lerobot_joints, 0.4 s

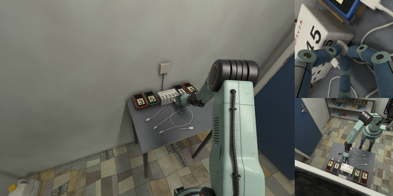R joints 32 44 101 115 29 41, 585 -267 51, 71 2 -70, -70 -1 -71, 12, tips 0 -12 146, 10 11 147, -11 9 147. Torso joints 279. Base. Camera 48 184 713, 68 -23 -70, -32 -95 0
{"j1.pos": 31.7, "j2.pos": 44.1, "j3.pos": 101.1, "j4.pos": 114.9, "j5.pos": 28.7, "j6.pos": 40.9, "grip.pos": 8, "thumb_x.pos": 0.0, "thumb_y.pos": -12.2, "thumb_z.pos": 146.5, "index_x.pos": 9.9, "index_y.pos": 10.7, "index_z.pos": 147.0, "middle_x.pos": -11.4, "middle_y.pos": 9.3, "middle_z.pos": 147.2, "t1.pos": 279.4, "forward.pos": 0.0, "left.pos": 0.0, "turn_left.pos": 0.0}

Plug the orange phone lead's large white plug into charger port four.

{"j1.pos": 31.3, "j2.pos": 44.6, "j3.pos": 99.9, "j4.pos": 114.9, "j5.pos": 28.5, "j6.pos": 41.4, "grip.pos": 5, "thumb_x.pos": 0.0, "thumb_y.pos": -12.4, "thumb_z.pos": 146.2, "index_x.pos": 10.9, "index_y.pos": -0.5, "index_z.pos": 145.7, "middle_x.pos": -11.4, "middle_y.pos": 1.3, "middle_z.pos": 146.2, "t1.pos": 279.6, "forward.pos": 0.1, "left.pos": 0.0, "turn_left.pos": 0.0}
